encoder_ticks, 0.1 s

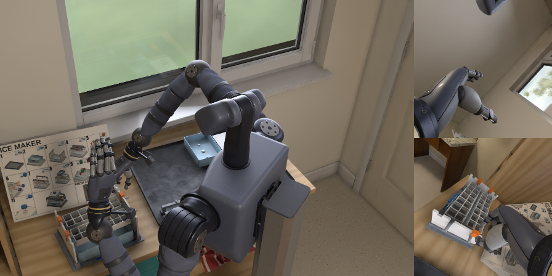R joints 107 19 -147 93 -14 6 120, 542 -60 167, 0 1 -100, 46 89 1, 16, tips 15 25 124, 15 68 125, 6 43 74, -10 40 66, -21 39 60. L joints 1 14 7 138 -26 30 51, 393 168 589, 73 -49 47, 56 4 -83, 96, tips 15 12 123, 21 -106 124, 4 -106 125, -13 -107 122, -28 -104 102. Torso joints 814. Base. Camera -402 930 1532, 39 -66 -64, -85 -53 3
3269,2263,378,3110,1887,2112,3416,16,15,25,124,15,68,125,6,43,74,-10,40,66,-21,39,60,2061,2210,2125,3616,1754,2393,2626,96,15,12,123,21,-106,124,4,-106,125,-13,-107,122,-28,-104,102,814,0,0,2048

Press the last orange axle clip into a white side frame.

3267,2278,385,3123,1882,2096,3408,16,15,25,124,15,68,125,6,44,73,-10,40,65,-22,39,59,2061,2210,2124,3616,1753,2392,2626,96,15,12,123,21,-106,124,4,-106,125,-13,-107,122,-28,-104,102,814,0,0,2048
